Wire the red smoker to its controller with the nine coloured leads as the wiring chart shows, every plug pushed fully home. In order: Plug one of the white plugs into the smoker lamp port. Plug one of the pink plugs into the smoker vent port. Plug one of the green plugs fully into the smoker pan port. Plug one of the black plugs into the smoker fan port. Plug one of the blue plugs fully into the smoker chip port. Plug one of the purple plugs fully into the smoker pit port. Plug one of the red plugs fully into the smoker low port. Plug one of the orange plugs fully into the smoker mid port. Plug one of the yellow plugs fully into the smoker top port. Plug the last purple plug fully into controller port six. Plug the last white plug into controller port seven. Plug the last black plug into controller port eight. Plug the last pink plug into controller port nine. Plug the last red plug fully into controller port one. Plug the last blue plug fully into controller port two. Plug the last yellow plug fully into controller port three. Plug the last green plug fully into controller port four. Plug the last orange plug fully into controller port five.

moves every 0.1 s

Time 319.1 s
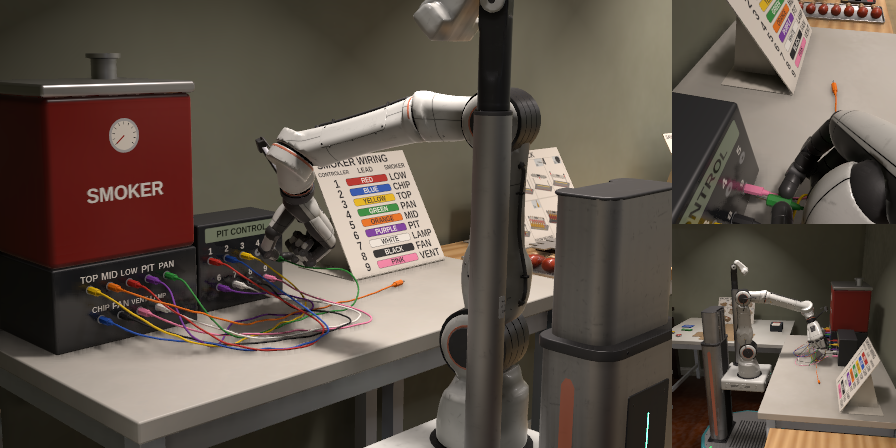C510 R470604716449582524573527562000t525552655i526579657m509564589r486561580l469559573e563525618

Rt501505498i501495498r500501499l501500499
Rt501504498i501496498l501500500
Rm500500501r500500501
Rl501499501
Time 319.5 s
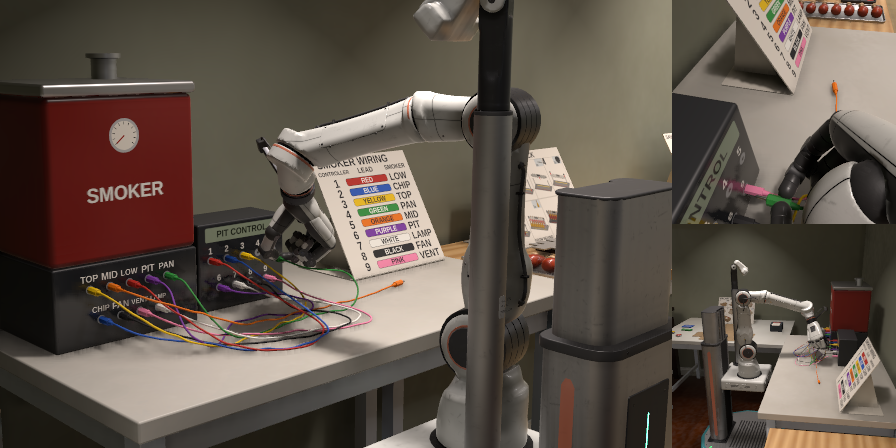C510 R470604716448582524573528562000t526552655i526579657m509564590r486561580l469559572e563525618

Rt500504498m500500502l501499501
R501499501
hold
R501500501
hold
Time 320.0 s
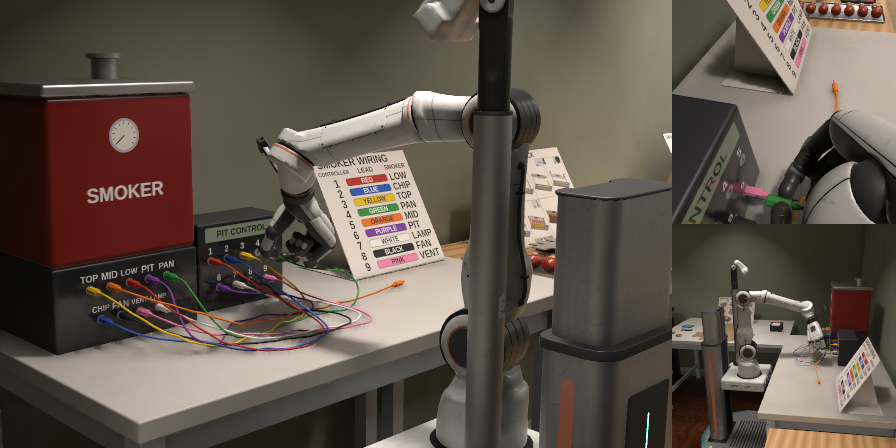C510 R470604717448582524573528562000t525552655i526579657m509564591r486561581l469558573e563525618

hold
R499498502
R496498504
R492497507499500499500
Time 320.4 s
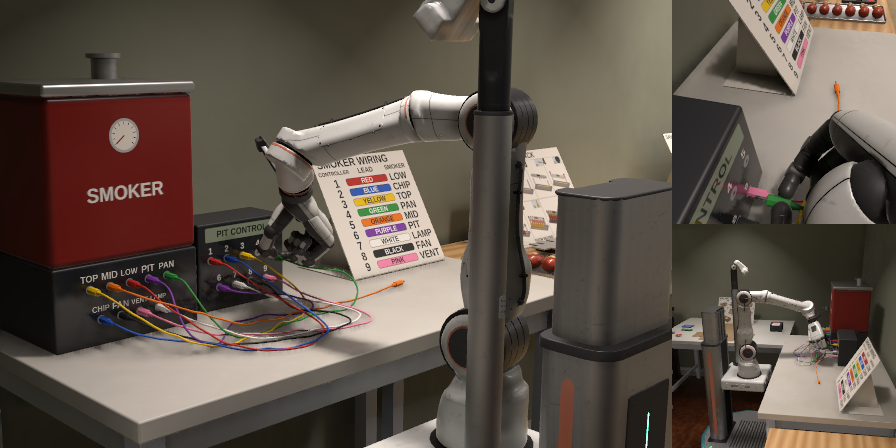C510 R469604718449582524573528562000t525552655i526579657m509564591r486561581l469558573e562525618

R490497509499500498500
R491497508499500499500
R494499506t501505498
R496499505m500500499
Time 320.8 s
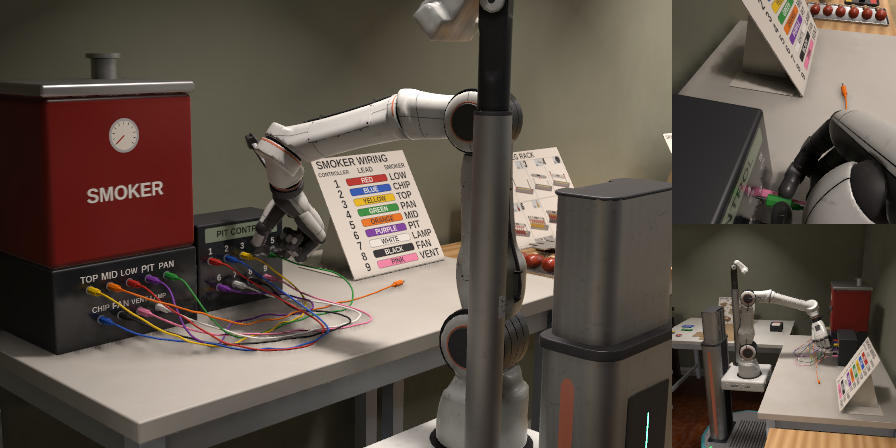C510 R466603721450584523574527562000t525552655i526579657m509564591r486561581l469558573e557525622

R498499503
R498499502
R499499502m500500501
hold
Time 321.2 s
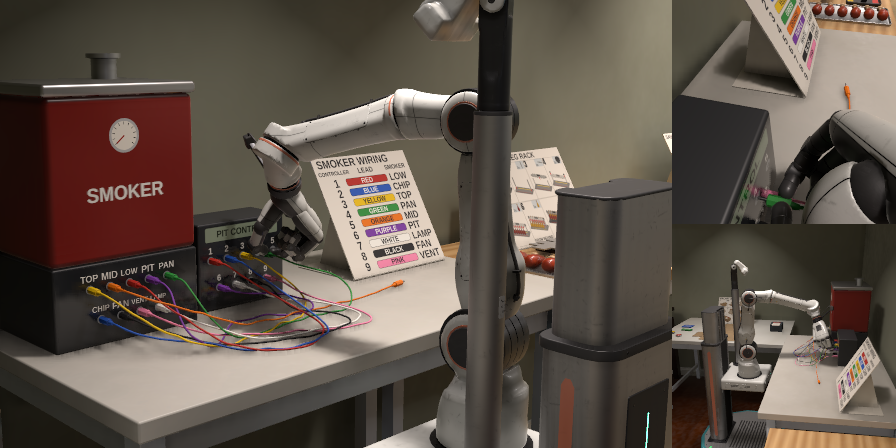C510 R464603722450583523574527562000t525552655i526579657m509564591r486561581l469558573e556525623

hold
R500500500
hold
Rr500499500l500500501
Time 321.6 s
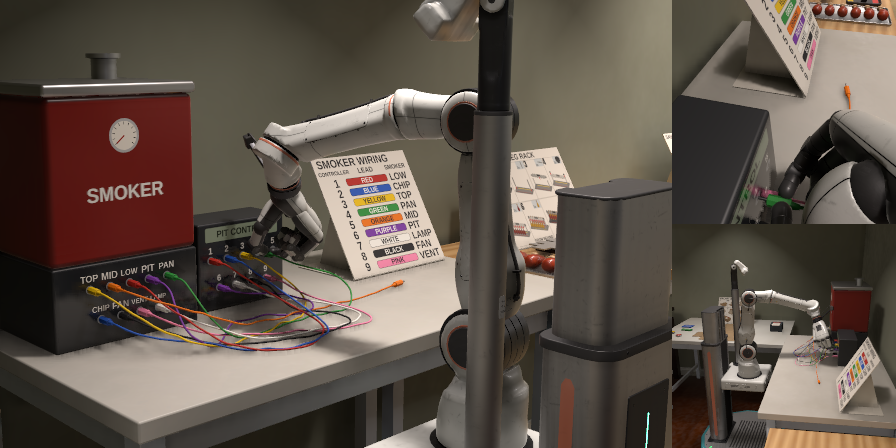C510 R464603722450583523574527562000t525552655i526579657m509564591r486561581l469558573e556525623

R500500501t501507497i501493497m500500499r499500500
R499500502i501494497r499500499l500501499
R498500503i501493497m500500498
R498500503t502509496i501492496
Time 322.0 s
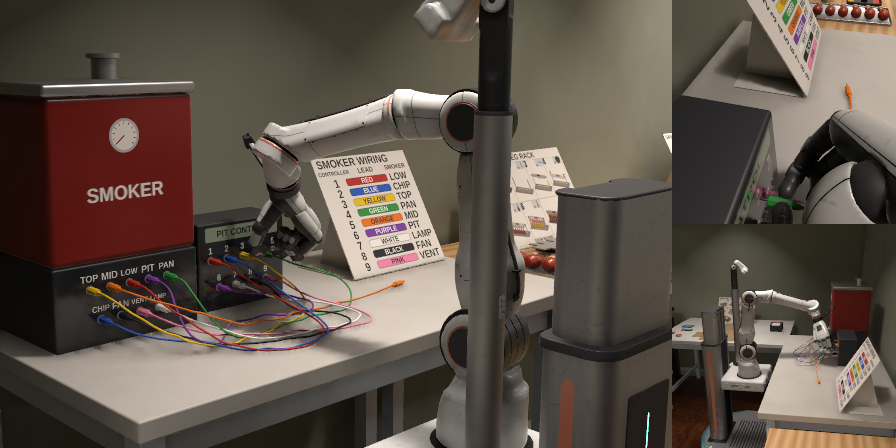C510 R464603723450583523574527562000t524552655i526579657m510564590r485561580l468559573e555525623

R497500503t503510495i502491495r500501499
R497500504t503512495i502490495
Rt503513494i502489494
Rt503514493i502488493
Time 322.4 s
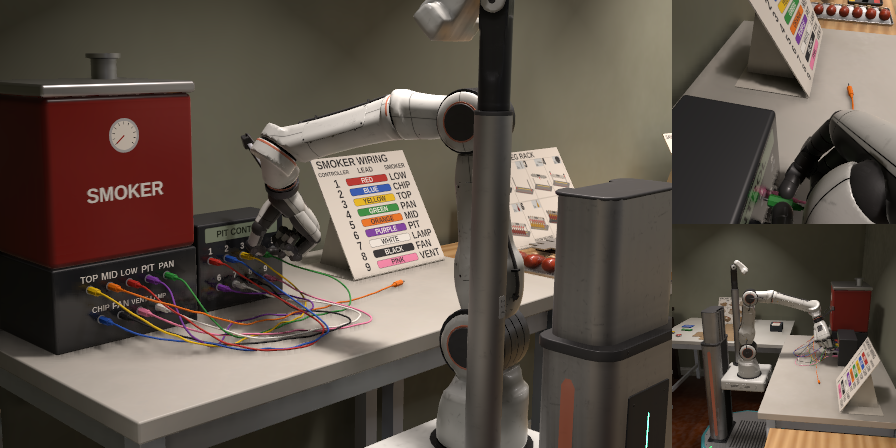C510 R463603723450583523574527562000t524552654i526579657m510564589r485561580l468559572e554525624

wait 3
R500500501t502507497i501494497
R501499500t500500501i500499500
Rt500499500i500501500
R501500499t500498500i500502500
R503501496t500498499i500502499
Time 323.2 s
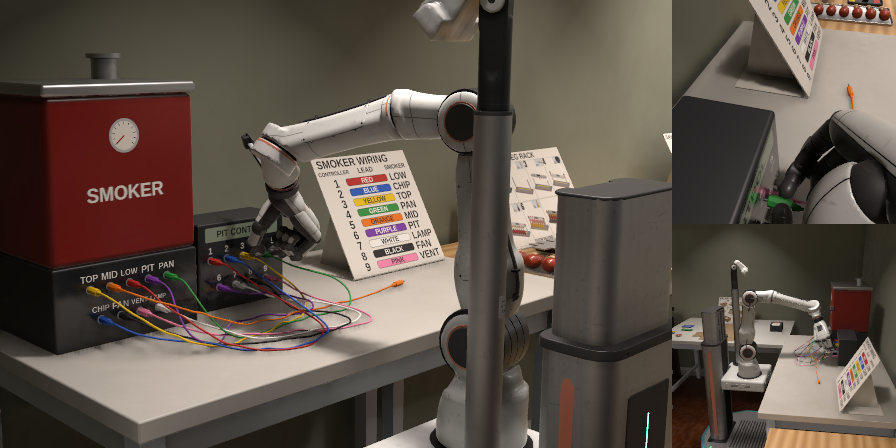C510 R463603723450583523574527562000t524551655i526580657m509564589r485561580l468559572e555525624

R505501494t500497500i500503500
R506502493t500498500
R505502493t500499500
R503501496t500501500i499502500m500498507r500497504l501497504
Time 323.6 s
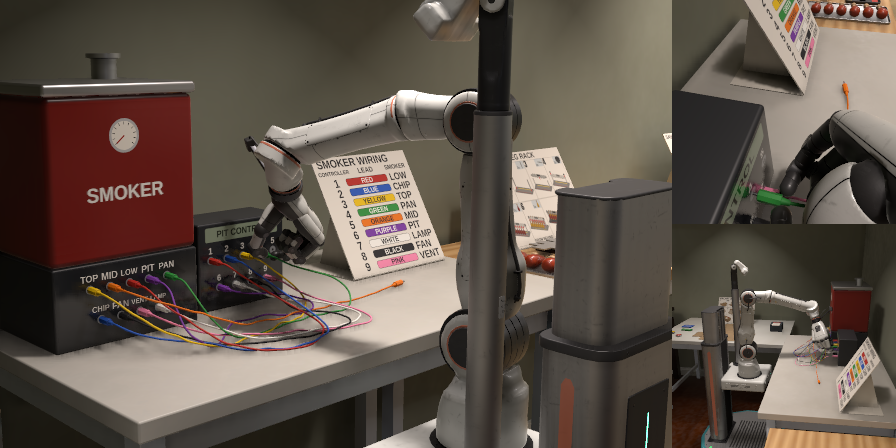C510 R465604721450583523574527562003t524548655i526583657m509564589r485561580l468559572e557525622

Rm500497510r500498505l500498504
Rm500498511r500497509l501497508
Rm499500508r500499507l501499505
Rt500503500i500497500m499501507r500499509l501499507
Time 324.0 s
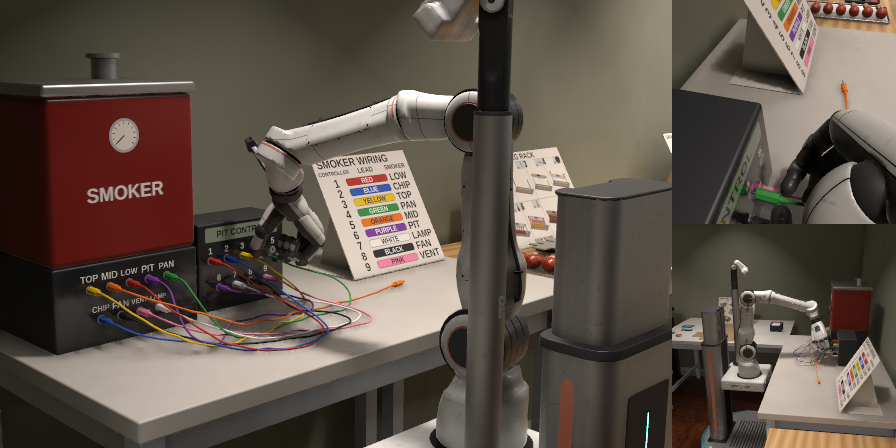C510 R465604720450583523574527562002t524549655i525585657m509561601r486558589l469556580e557525622

Rt500505500i501495500
Ri501495500l501500503
Rt500504500i501494500
Rt500503500i500495500
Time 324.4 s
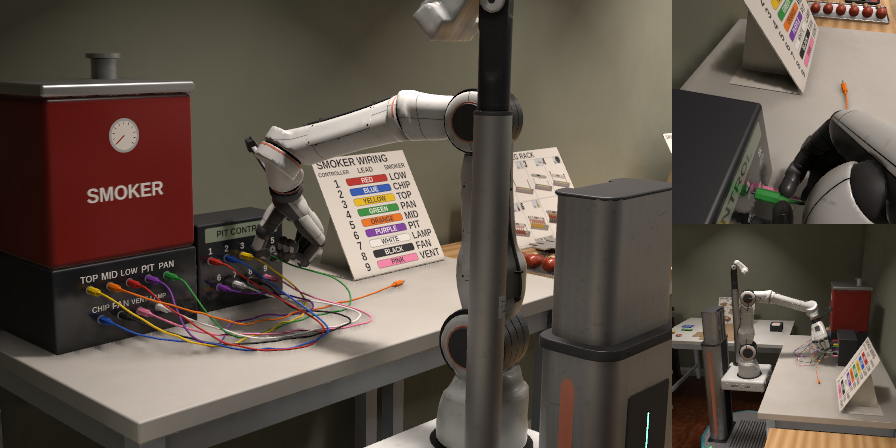C510 R465604720450583523574527562000t524554655i526580657m509561605r486558594l470556584e557525622

Rt500501499i500496498r500500499
Rt502509494i502490493m500500496r500500496l500500497
Rt503516490i504484489m500499495l501500496
Rt503519490i504482489r500500496l501501496
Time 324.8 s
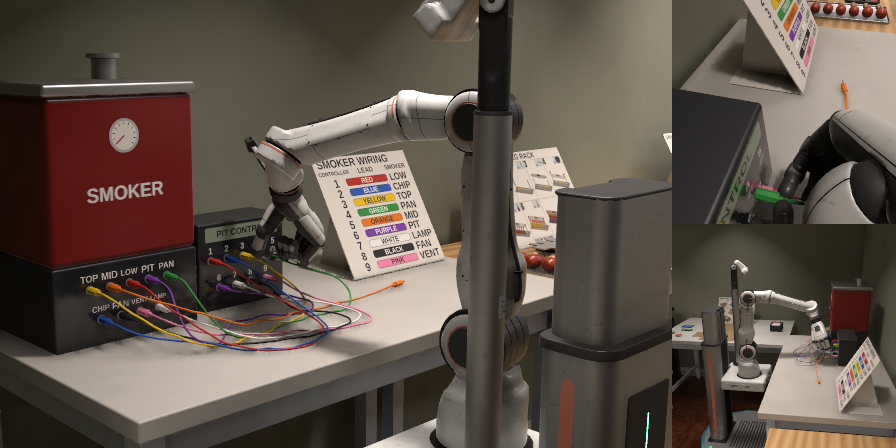C510 R466605720450583523574527562000t525555654i530578656m509561602r486557591l470556582e557525622

Rt501514493i499486493m500500495r500500496l501501496
Rt501515493i496484492m500500495r500500496
Rt504517491i503482490r500501496l500501497
Rt504519490i504480488m500500496r500501496l500501497
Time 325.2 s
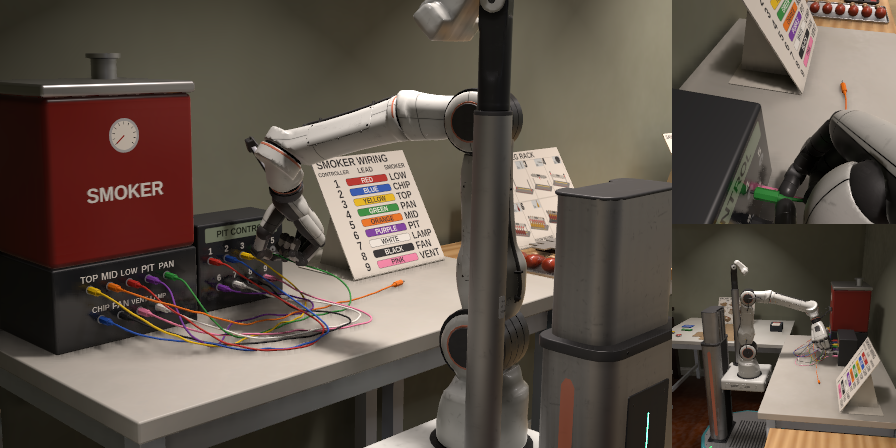C510 R466604720450583523574527562000t523556653i526577656m509561596r486558586l470557577e557525622

R500499500t505521489i505479487m500500496r500501496l500501497
R499500501m500500496r500501496l500501497
R498500501m500501497r500501496l500501497
R497500502
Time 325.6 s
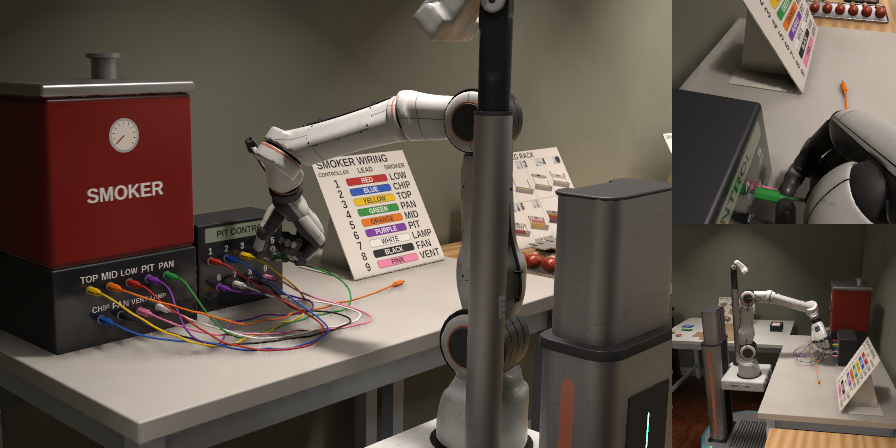C510 R465605720450583523574527561000t523557653i526577656m509561592r486559581l469559573e557525622

R496500504m500502498r499502498l500501499
R495499504
R494499504
R494499505
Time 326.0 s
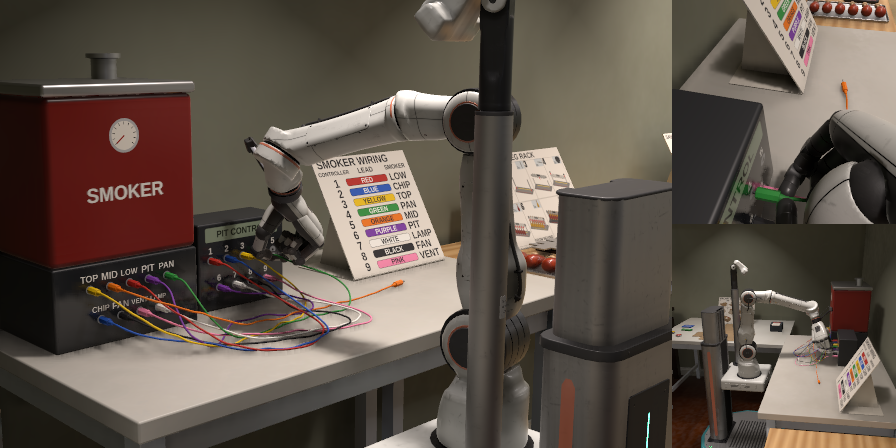C510 R465605721450583524574528561000t522557653i526577656m509563590r485560580l469560572e556525623

R495500506
R495500505
hold
R495499503
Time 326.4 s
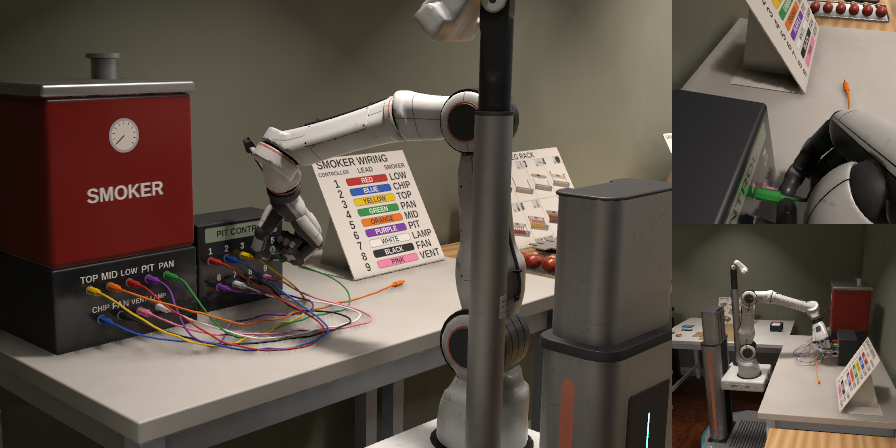C510 R464605721450583524574528561000t522557653i526577656m509563590r485560580l469560572e555525623

Rm500501499r500501499
hold
hold
R498499501t505518491i504481489m500500501r500500501l501499501
R499499500t504507496i502492494m500500503r500497504l501498505
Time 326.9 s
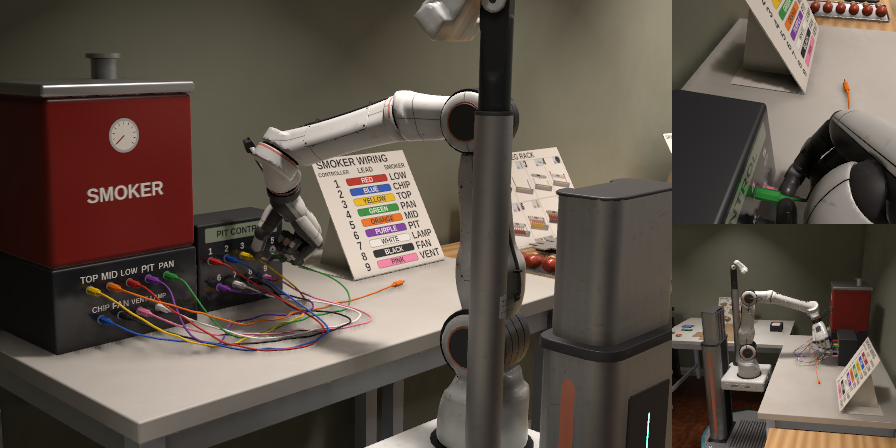C510 R464605721449583524574528561000t522557653i526577656m509564589r486561580l469559572e556525623

R499499500t503495501i500504499m500499509r500499507l501497509
R500499500t502491502i499509501m500498509r500498508l501497510
R502496499t501490502i498509501m500499507
R506492497r500500503
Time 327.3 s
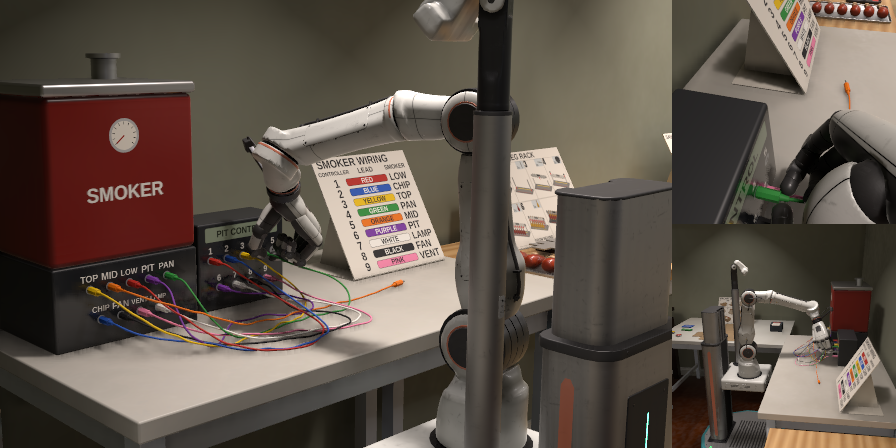C510 R464604721450583523574527562003t524549654i525585657m509562599r486558589l470555583e556525623

R512485494t500498500i499502500m500500503r500500503l501500502
R518480491i500499500m500500503r500500503
R526480484500502499500t500501500m500500503
R533485482499505498500m500500503r500499502
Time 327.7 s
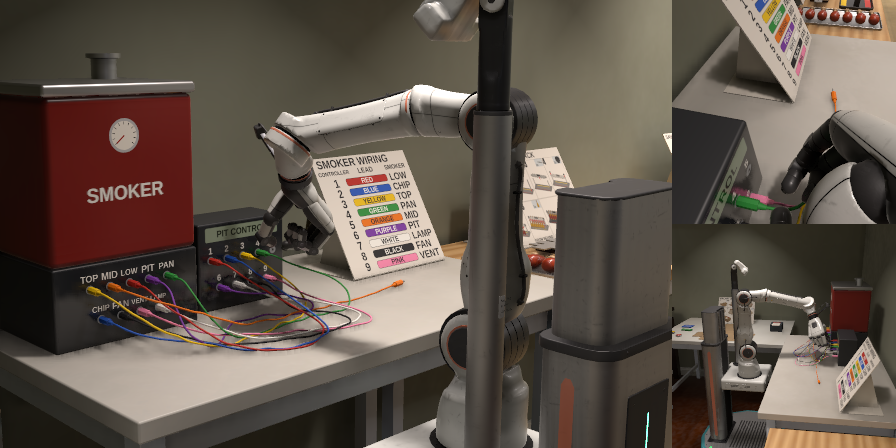C510 R472597717450583524574527561006t524547654i525587657m509562602r486558592l470555585e564525617

R535495498499513497500m500500503
R533506519499520495500
R531512530499524494500r500500501
R530512532499525493500
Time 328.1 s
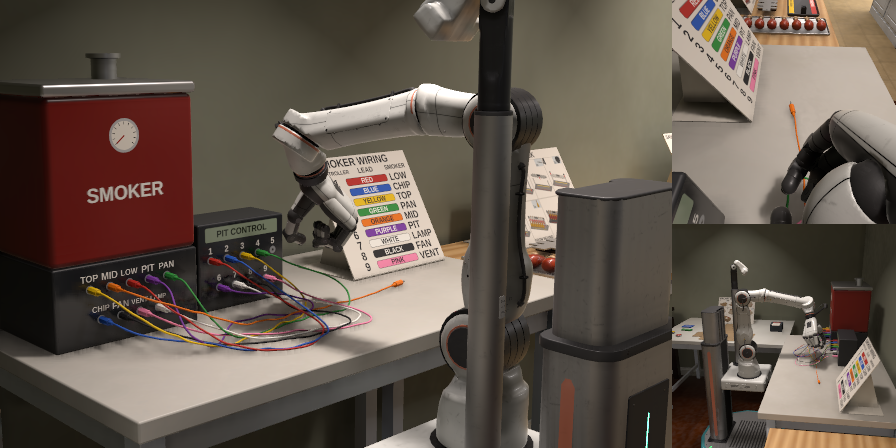C510 R487598722462586534589523539005t524547654i525586657m509562605r486557593l470555585e562525618

R529512532499524493500
R530513532499524494500
R531513532500525494500
R530512533500525493500
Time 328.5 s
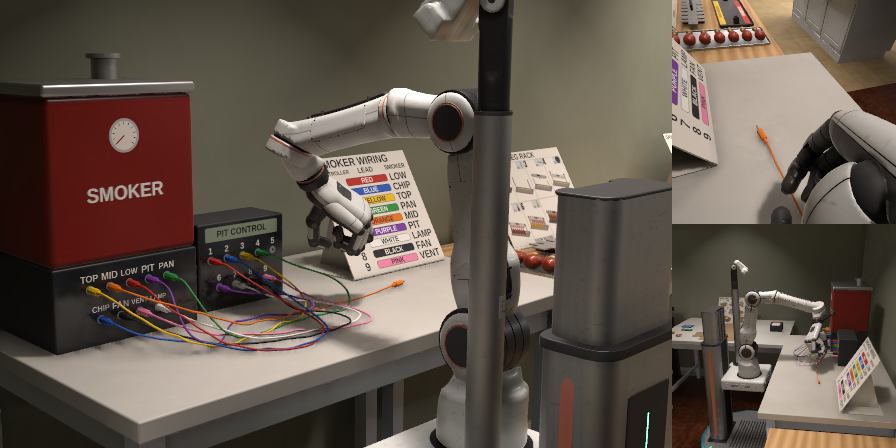C510 R501603736484589542599516504005t524547654i525586657m509562605r486557594l470555585e550526630

R529512533500524493500
R530513533500524494500
R531513533500524494500
R530514533500524494500
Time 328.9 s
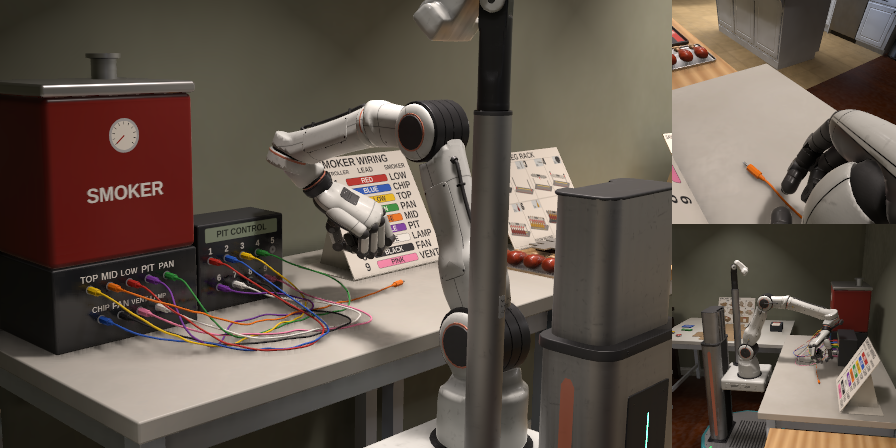C510 R516608750508590542595507469005t524547654i525586657m509562605r486557594l470555585e538533648

R530518529500522494500
R530522523500518495500
R525525512501512496500
R518524501501505498500
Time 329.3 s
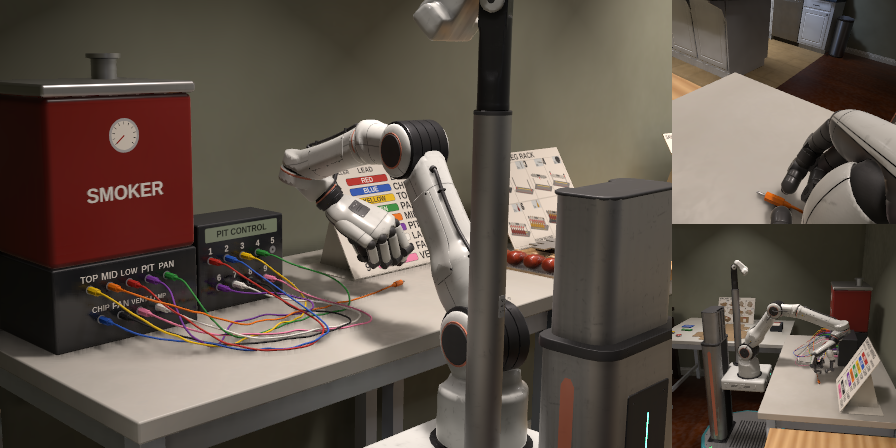C510 R529617760525590537583500444005t524547654i525586657m509562605r486557594l470555585e534542664

R511517496
R506509496501500500500
R502504497
hold
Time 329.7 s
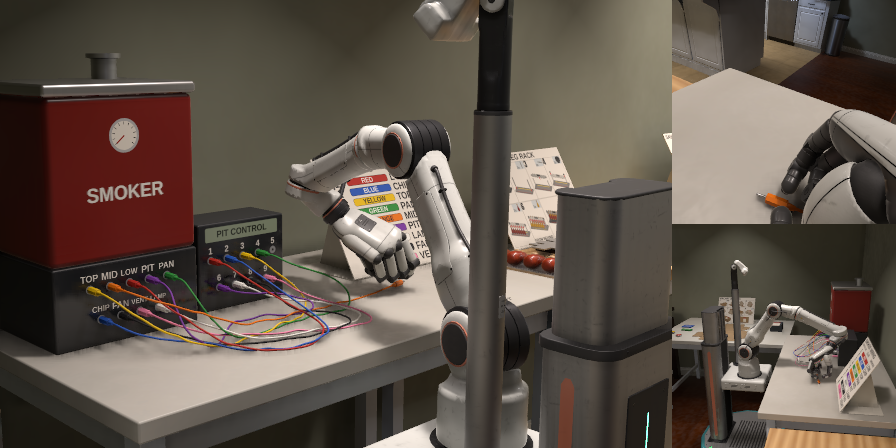C510 R532623759526589537582500443005t524547654i525586657m509562605r486557594l470555585e535541664

hold
hold
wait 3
R501499498
hold
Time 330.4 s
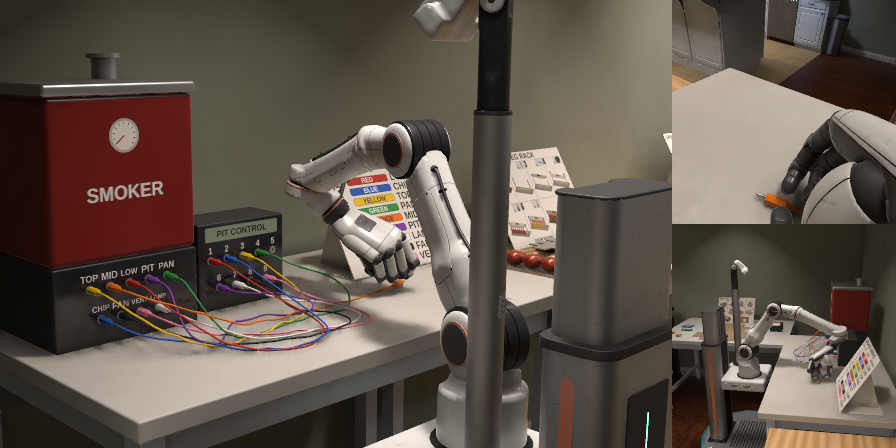C510 R532623758526589537582500443005t524547654i525586657m509562605r486557594l470555585e535541664

hold
hold
R502501499
R504503499500501500500
R506506499
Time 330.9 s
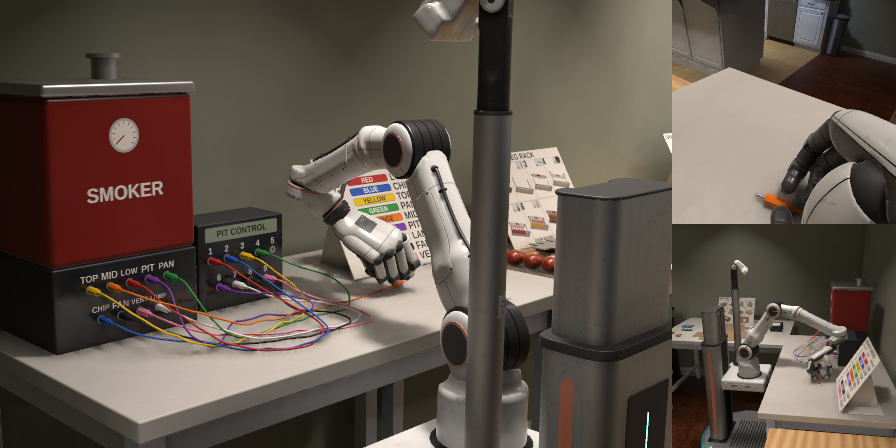C510 R532623758526589537582500443005t524547654i525586657m509562605r486557594l470555585e535541664

R507509499
R506509498
R504508498
R503505499
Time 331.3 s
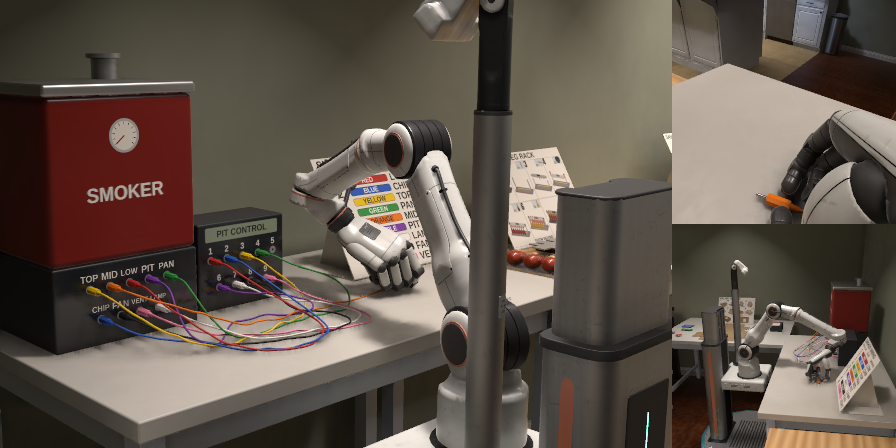C510 R534628758526589537582500442005t524547654i525586657m509562605r486557594l470555585e535541664

R502503499
R502502499
Rt500500501
hold
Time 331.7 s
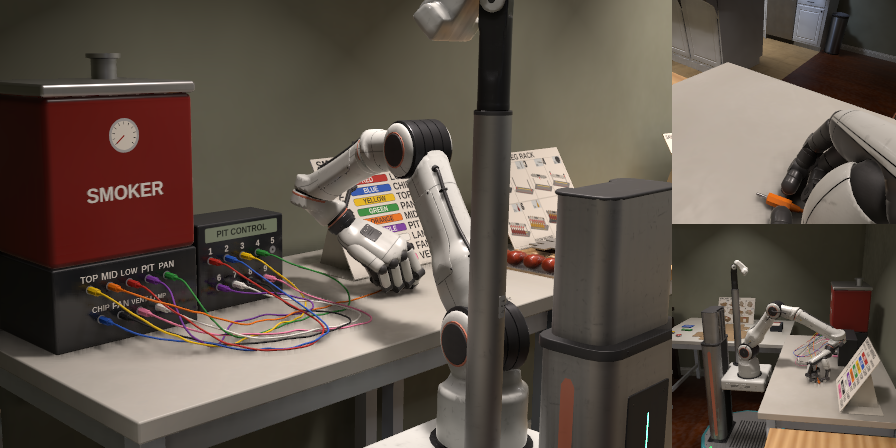C510 R535628758526589537582500442005t525547654i525586656m509562605r486557594l470555585e535541664

hold
hold
Rt500504501i501496501
hold
R501501499t499504500i500495500
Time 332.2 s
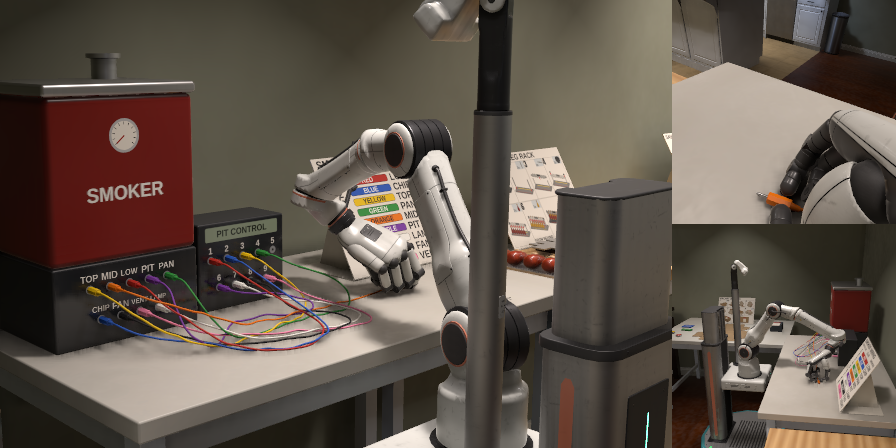C510 R535628758526589537582500442001t525550655i526583657m509562605r486557594l470555585e535541664

R501500500t499503500i500495500
Rt499498500i500498500
R501501499t500501499i501498499r500500499l500500499
Rt500504498i501495497m500500496r500500496l500500496
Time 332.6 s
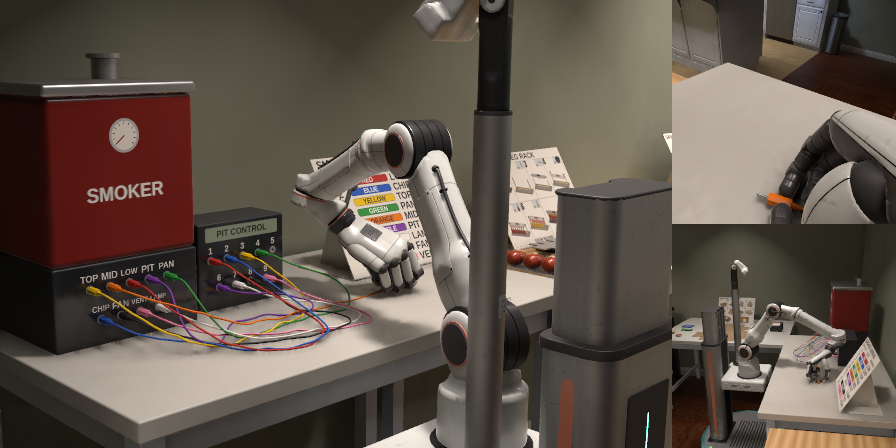C510 R535628758526589537582500442000t525550654i526580657m509562605r486557594l470555585e535541664

R501500499t501508497i501493496l501500496
Rm500500495r500500496l501501496
Rt500508497i501493497m500500495r500500496l501501496
Rt500505498i501496498r500500496
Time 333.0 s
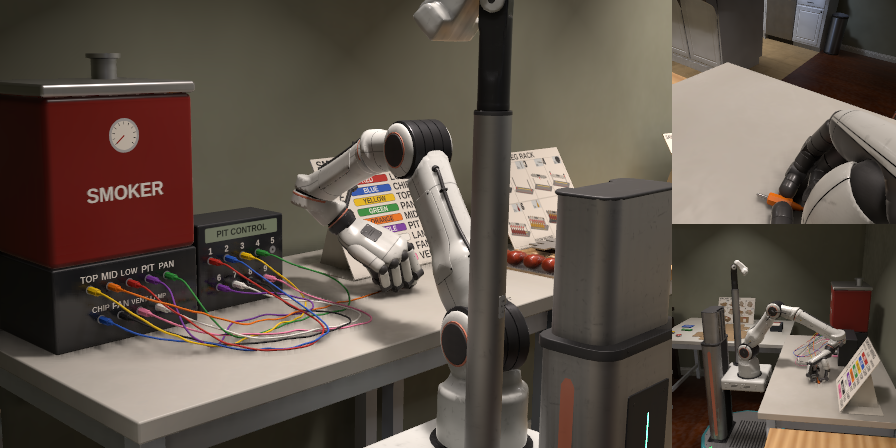C510 R535628758526589537582500442000t525552654i526579656m509562599r486557588l470556580e535541664

Rt500503499i501498499m500500496r500501496l500501497
Ri500497499m500500496r500501496l500501497
R501497499m500500496r500501496l500501497
R500494499t500504499i500496498m500500496r499501497l500501497
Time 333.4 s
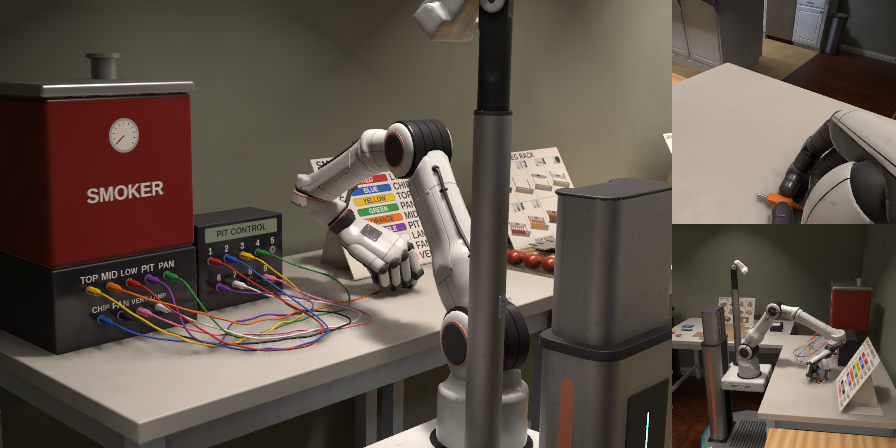C510 R535628758526589537582500442000t525552654i526580657m510562594r486558583l470558575e535541664

R499488499t500503499m500501496r499501497l500501497
R498480499r499502498
R496472497500498500500i501497499m500501500l500501500
R492466493500497501500
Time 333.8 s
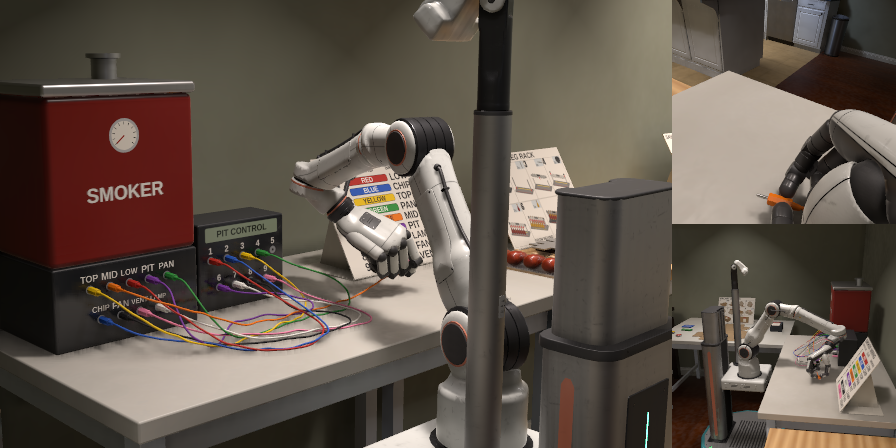C510 R534620757526589537582500443000t525552654i526580656m510563590r486560580l469559573e536539662

R485465488501492502500t501504498i501496498m500501500r500501500
R477471481501485503500t501505498i501495497r500501499l501500499
R472478476501480504500t501506498i501494497m500500499
R471486474501478505500t501507497
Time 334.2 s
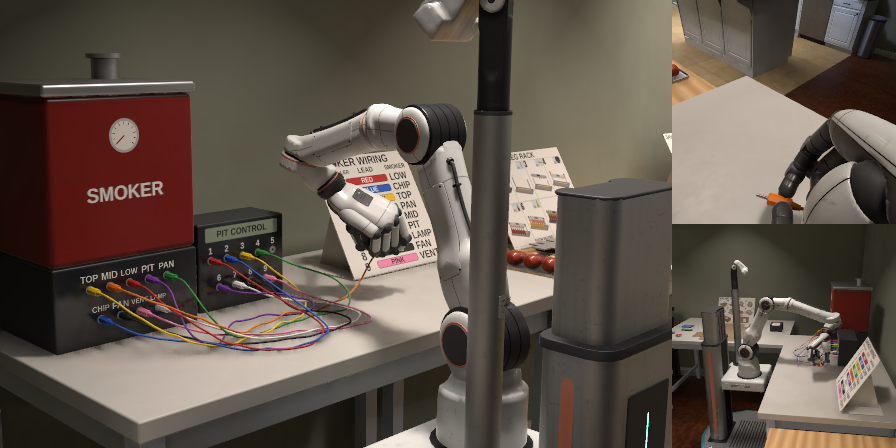C510 R524607750513589543592505462000t525552654i526579656m509564590r486560580l469559573e540532648

R471491474501477506500t501507497i501493497m500500499
R472493475501476506500
R472493475501476506500t501508497i501492496
R471492475501476506500
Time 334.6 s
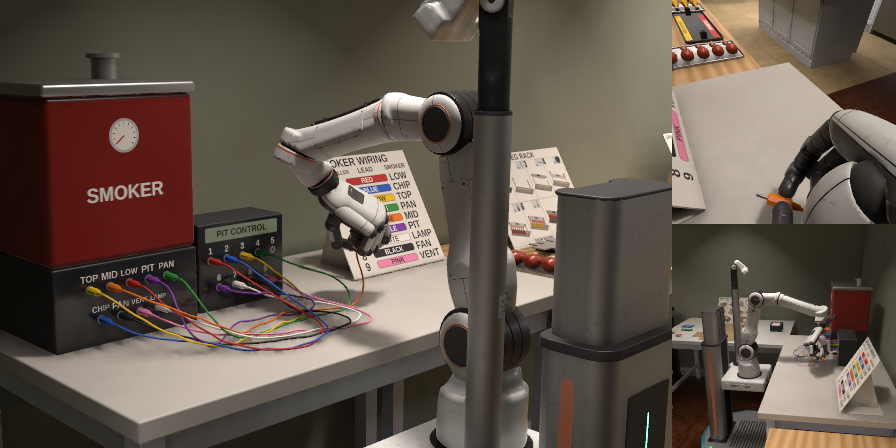C510 R509604740490589545599513497000t525552654i526579656m510564589r486560580l469559572e549527632

R472492475500476506500
R472492476500476507500
R472493477500476507500
R472493477500476506500
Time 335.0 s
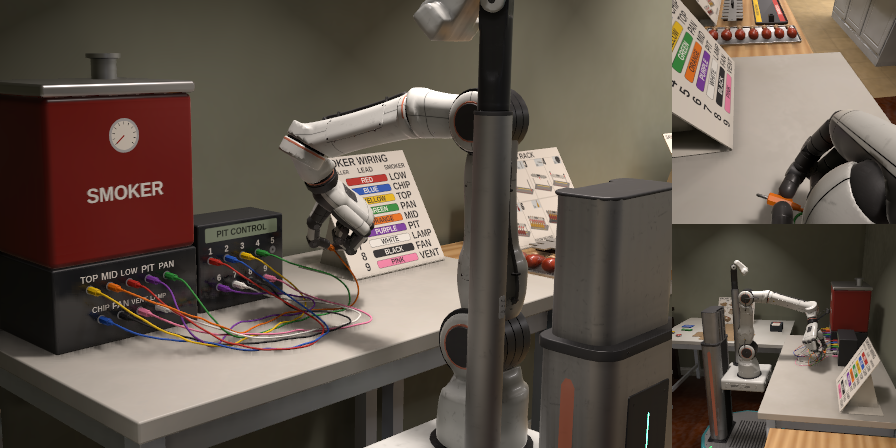C510 R495601729467586539592521532000t525552654i526579656m510564589r486560580l469559572e560525620

R472494478501476506500
R473495482501479506500
R476501490500484505500
R481509501499490503500
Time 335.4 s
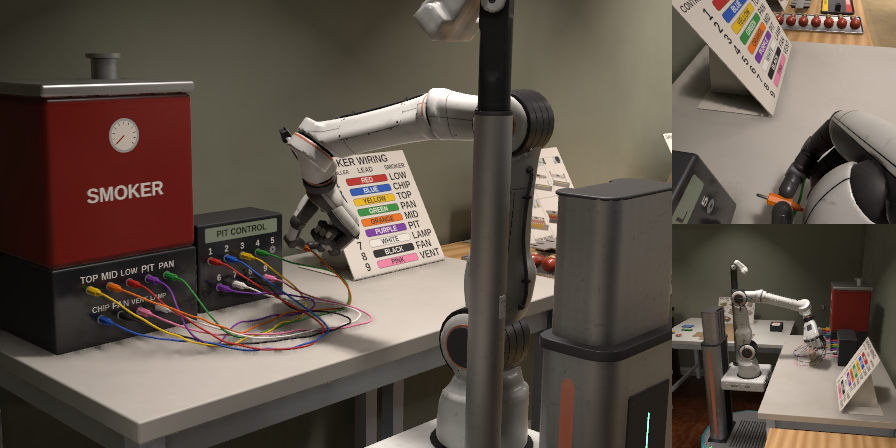C510 R482600721451583527576526559000t525552654i526579656m510564589r486560580l469559572e567526614

R487511507499495502500
R492508507
R497504505
Rt501507497i501494497r500501499
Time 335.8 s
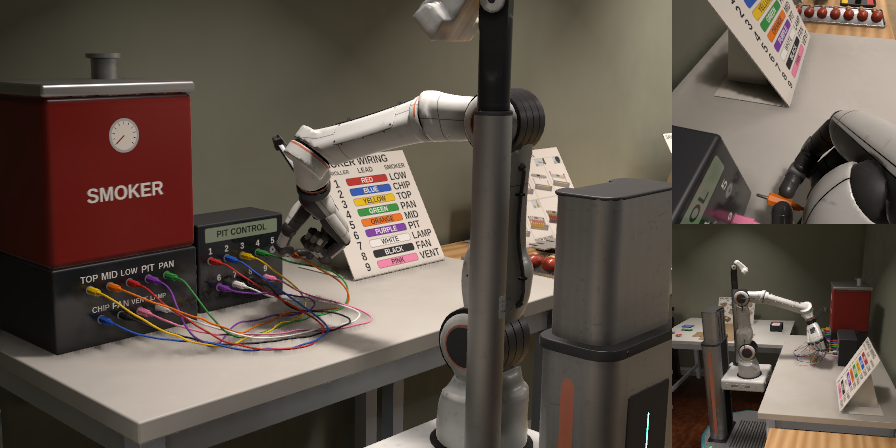C510 R478604723449582524573528562000t525552654i526579656m510564589r486560580l469559572e564525616

Rt501504498i501496498
Rt501503499i500497499
Rm500500501r500500501l500500501
Rm500500502
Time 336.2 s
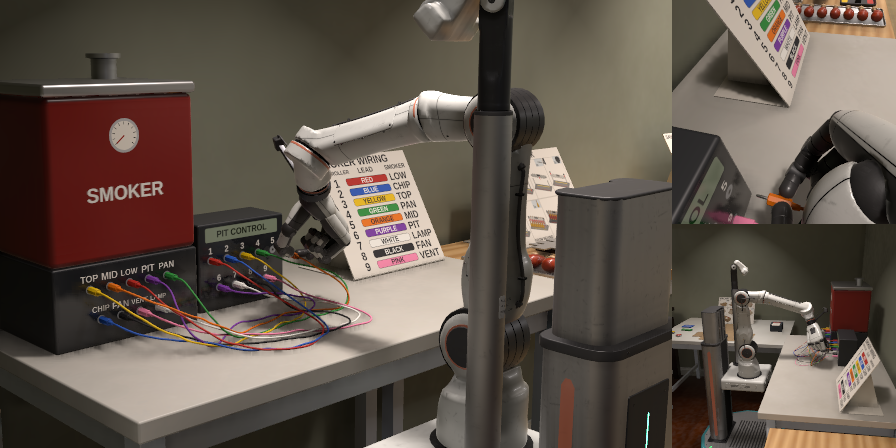C510 R478604723448582524573528562000t525552655i526580657m510564589r486561580l469559572e564525616

Ri501496498
R501500501
hold
hold
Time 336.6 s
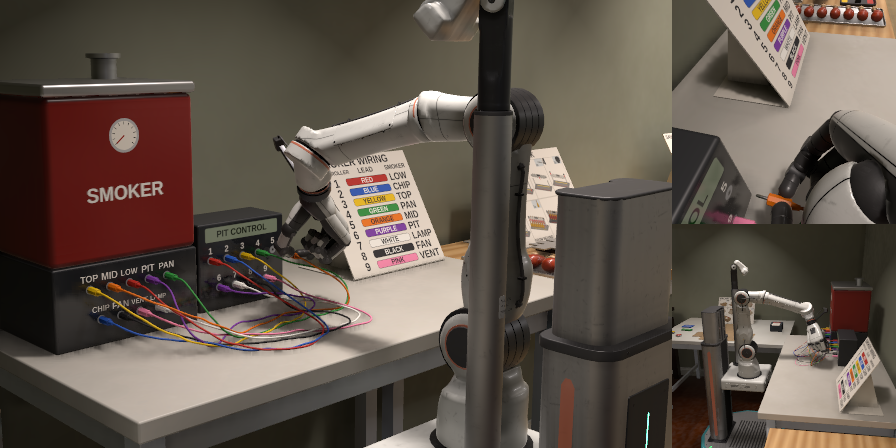C510 R478604724448582524573528562000t525552655i526579657m510564591r486561581l469559573e564525616

hold
R499499501
R498498502499499499500
R496498503497499497500
R494497505496499496500
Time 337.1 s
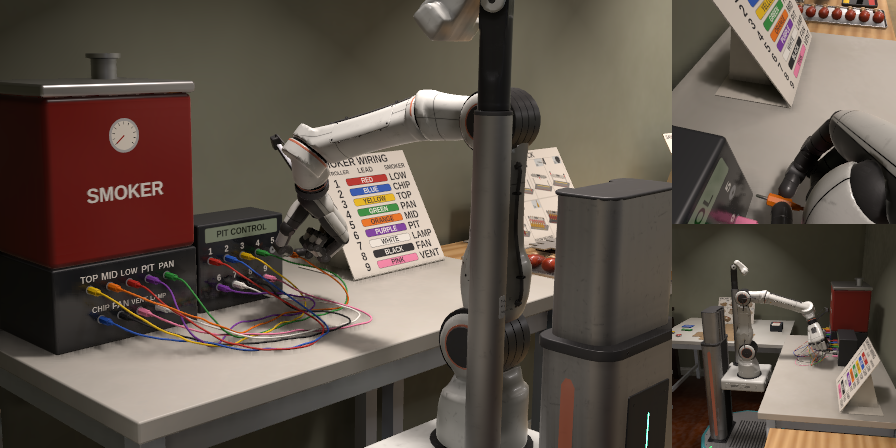C510 R477604724450584522573527562000t525552655i526579657m510564591r486561581l469559573e562525618

R492497507496499496500
R491497508496499497500m500499500l501499501
R492499507498499498500t501504498
R495499506t501505498i500495498m500500499l501500500
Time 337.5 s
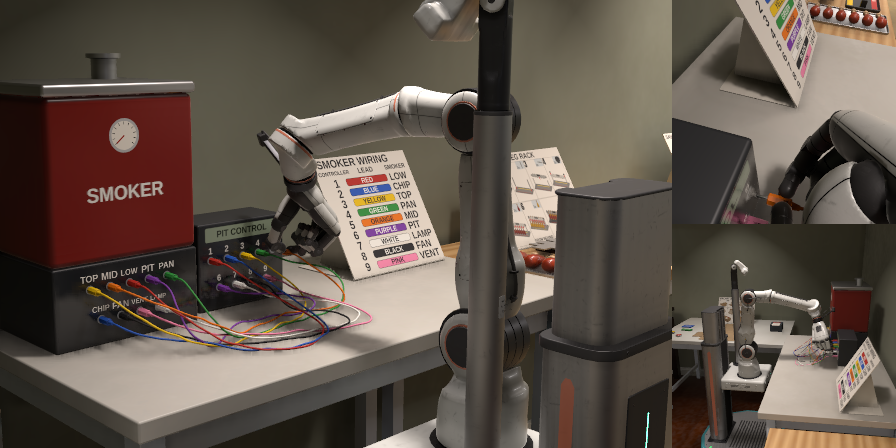C510 R473603727454587517574527562000t525552655i526579657m510563591r486561581l469559574e556525624

R497499504t501504498i500496498r499500499l500501499
R498499503
R498499503m500500501r499500500l501500500
R499499502r500500501
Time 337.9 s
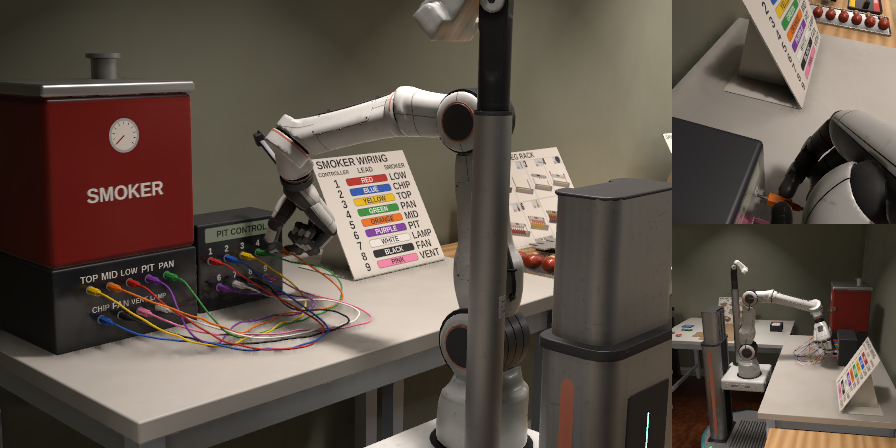C510 R472603729454587517574527562000t525552654i526579657m510564590r485561580l469559573e554525625

R500499501l501499501
hold
hold
R499500501t501505498i501495497
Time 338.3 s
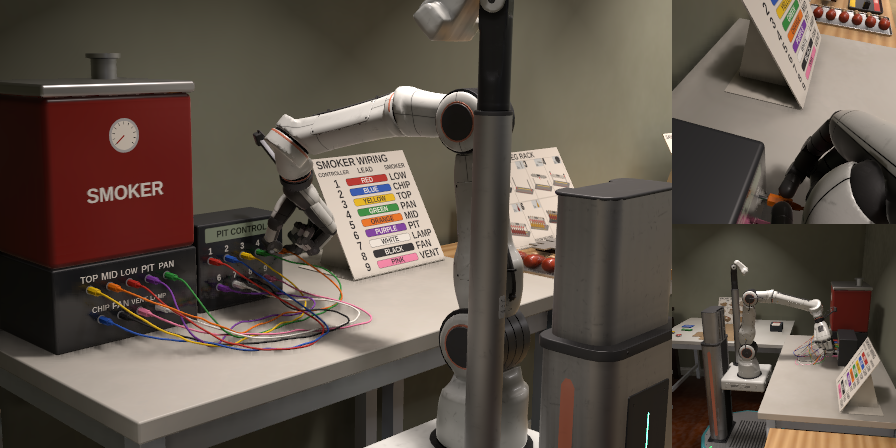C510 R472603729454587517574527562000t525552654i526579657m510564591r486561581l469558574e554525625

R498500502t502508497i502492496
R498500503t502511495i502490494m500500499r500500499l500500499
R498501503t503512495i502489494l500501499
R497501503t503513494i502488493r500501498
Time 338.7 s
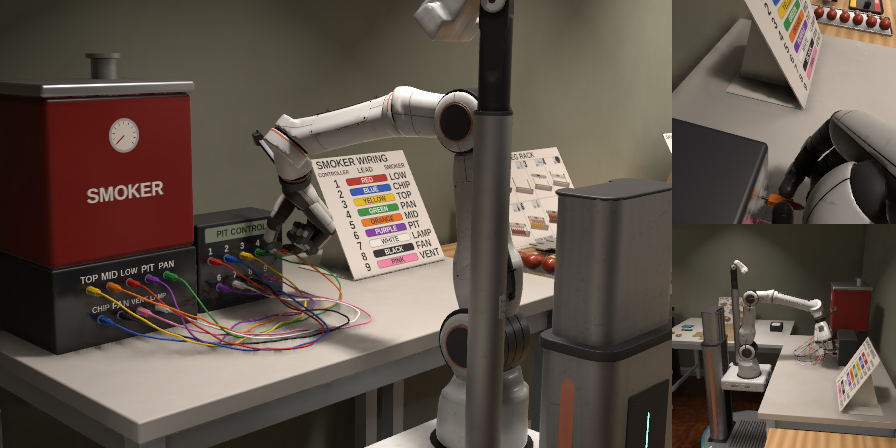C510 R471603730454587517574527562000t524552654i526579656m510564590r486560581l469559573e553526626

R498501503i502488494m500500499
Rl501500499
hold
hold
Rt502507497i501494497
